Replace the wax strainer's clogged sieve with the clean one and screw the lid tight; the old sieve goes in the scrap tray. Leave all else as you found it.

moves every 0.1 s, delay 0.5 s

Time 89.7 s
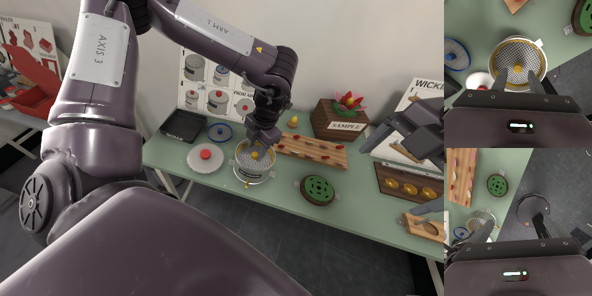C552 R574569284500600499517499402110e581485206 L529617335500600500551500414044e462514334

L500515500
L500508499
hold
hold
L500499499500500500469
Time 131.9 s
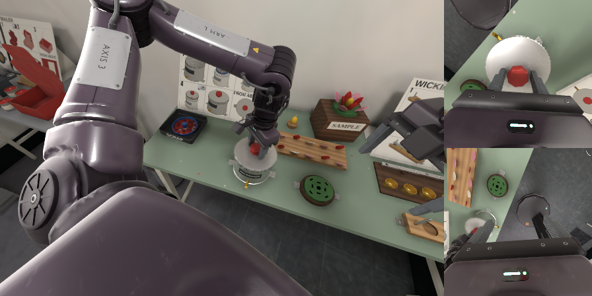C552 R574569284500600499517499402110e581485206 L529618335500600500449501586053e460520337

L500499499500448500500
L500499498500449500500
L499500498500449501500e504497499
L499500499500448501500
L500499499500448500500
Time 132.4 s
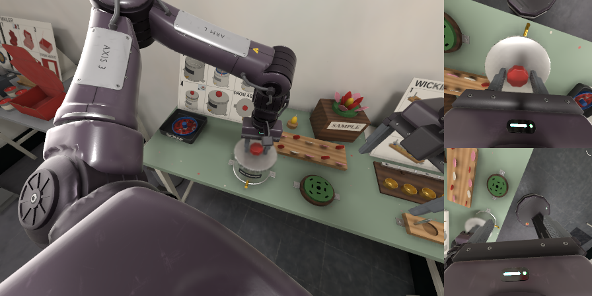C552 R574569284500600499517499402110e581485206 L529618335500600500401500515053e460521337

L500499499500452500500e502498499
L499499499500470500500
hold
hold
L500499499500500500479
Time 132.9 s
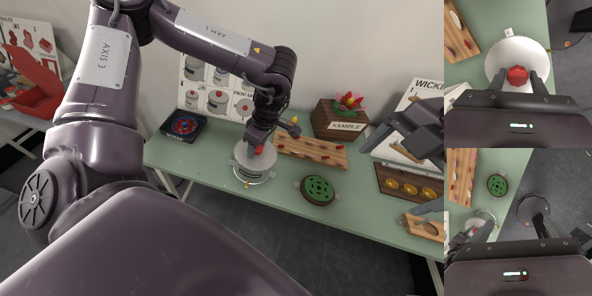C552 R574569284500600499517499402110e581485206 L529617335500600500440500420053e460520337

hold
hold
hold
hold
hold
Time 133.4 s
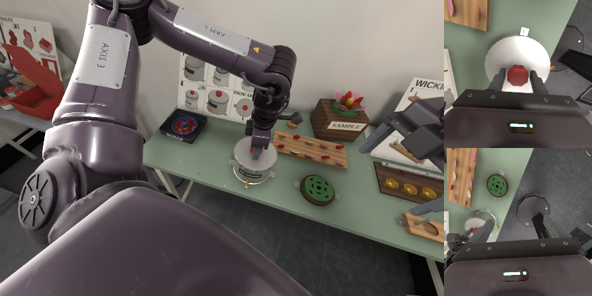C552 R574569284500600499517499402110e581485206 L529617335500600500482500402053e460519336

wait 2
L500500499501522500500
L500500499501544500500
L500500498500551500500
L500500498500551500500
L500500498500551500500
L500500498500552500500e503495498
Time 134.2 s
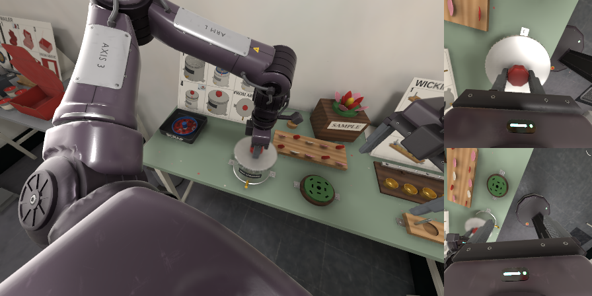C552 R574569284500600499517499402110e581485206 L529617335500600500483500402043e460520336

L499500498500552499500e500503502
L499500498500551499500
L499500498500551499500e501501500
L499500498500552500500e500504502
L499500498500552500500e500503502
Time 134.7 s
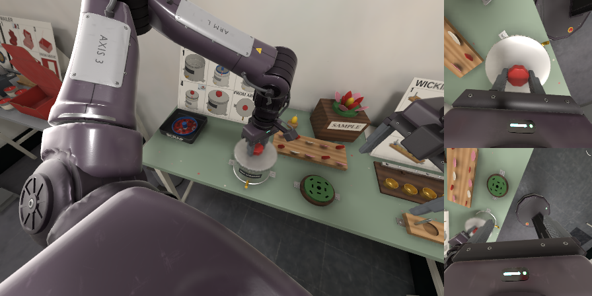C552 R574569284500600499517499402110e581485206 L529617335500600500416500445043e462514333

L499500498500551500500e500503502
L499500498500551500500
L498500498500551500500e501501501
L498499498500551500500e500504502
L498499498499551500500
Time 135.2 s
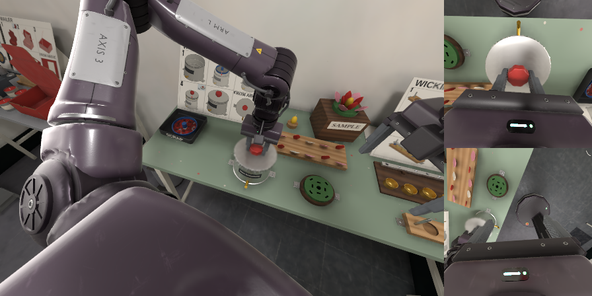C552 R574569284499600499517499402110e581485206 L529617336500600500413500548043e462514333

L498499499500551500500e503501500
L498499499500551501500e503503502
L498499499500551501500e503503502
L498499499500548500510e502503502
L498499499500530500500
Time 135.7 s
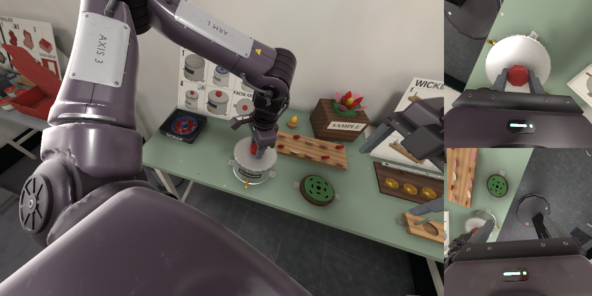C552 R574569284499600499517499402110e581485206 L529618335500600501491499600043e462514333

hold
hold
L500499500500496500500
L501499500500478500500
L500500499500458500500e500510505
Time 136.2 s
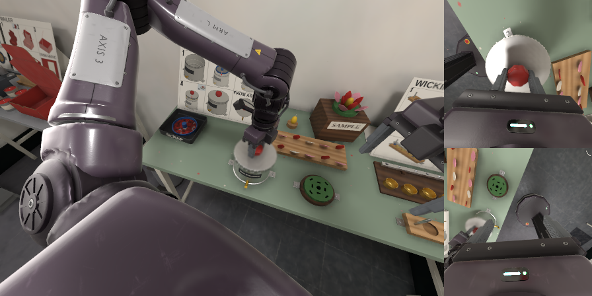C552 R574569284500600499517499402110e581485206 L529618335500600500571500570043e462514334

L500500499500450500500
L499499499500449500500
L499499498500448500500e500512505
L500499498500448500500
L500500499500448500500
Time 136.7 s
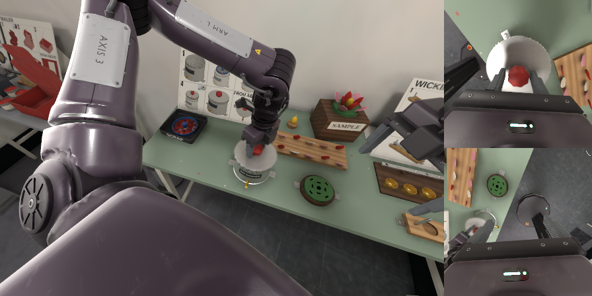C552 R574569284500600499517499402110e581485206 L529618335500600500578500562053e462515334

L500499499500449500500e503501500
L499499499500449501500
L499499498500448501500
L500500498500448500500e503498499
L500500499501448500500
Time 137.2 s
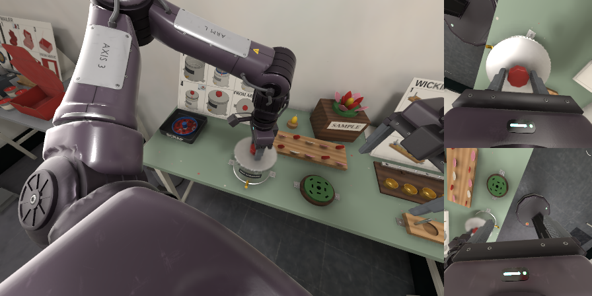C552 R574569284500600499517499402110e581485206 L529618335500600500495500600053e460520337

L500499499501449500500
L500499499500449500500e502500500
L499499499500448500500
L500499499500448500500
L500499498500449500500e503499500
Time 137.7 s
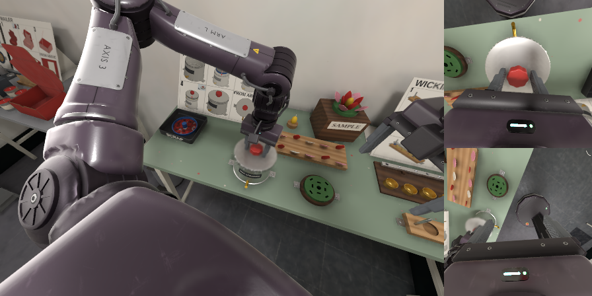C552 R574569284500600499517499402110e581485206 L529618335500600500410500543053e460520337

L499499499500449500500
L500499499500448500500
L500500499500452500500e503499499
L500499499500470500500
hold
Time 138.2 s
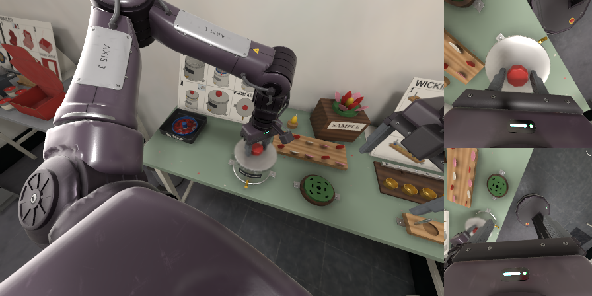C552 R574569284500600499517499402110e581485206 L529618335500600500410500457053e460521337

hold
L499500499500500500479
hold
hold
hold
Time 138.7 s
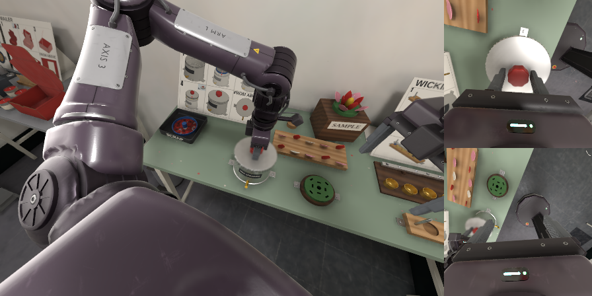C552 R574569284500600499517499402110e581485206 L529618335500600500481500402053e460520337

hold
hold
hold
hold
L500499498500522500500
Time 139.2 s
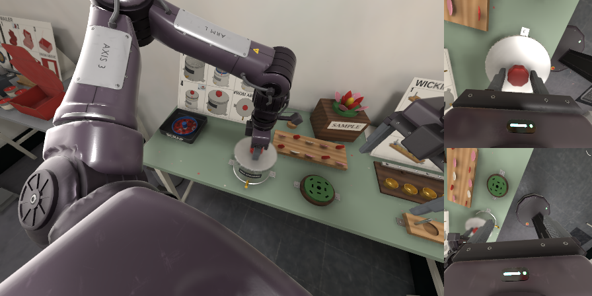C552 R574569284500600499517499402110e581485206 L529618335500600500482500402053e460520337

L500499498500544500500
L500499498500551500500
L500499498500551500500
L500499498500551500500
L500499498500552500500e505492496
L499499498500552500500e502499500
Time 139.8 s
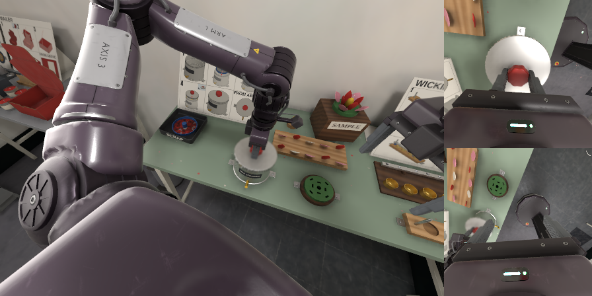C552 R574569284500600499517499402110e581485206 L529618335500600500470500405043e460519336

L499499498500551500500e501502501
L499499498500551500500e501501501
L499499498500551500500e501503502
L499499498500551499500
L499499498500552499500e501500500
